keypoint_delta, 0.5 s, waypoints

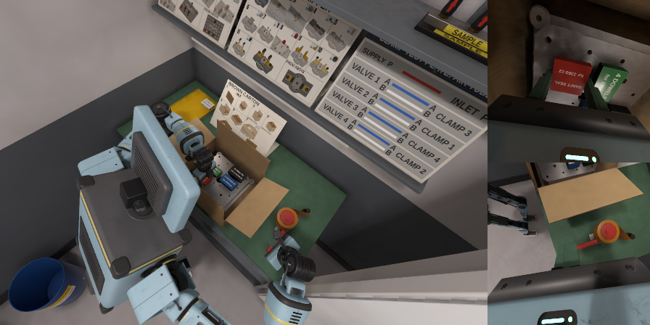R 205 901 173, -21 84 51, 72 -22 65, 0. L -72 1076 506, 3 100 -2, 64 0 77, 56. Base. Camera 2038, 10 87 49, 99 -11 0

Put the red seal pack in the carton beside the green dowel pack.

R500500500 L502509498507499509492499491 B500500500
